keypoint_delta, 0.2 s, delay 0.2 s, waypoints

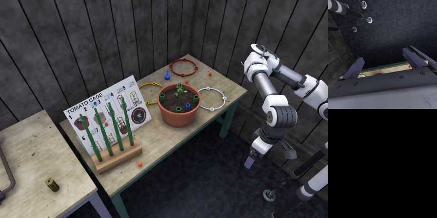R 345 724 416, 0 100 0, -76 0 -65, 110. Base. Camera 1153, 0 74 67, 100 0 0

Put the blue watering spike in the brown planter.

R499500502501501499501501499 B581490502
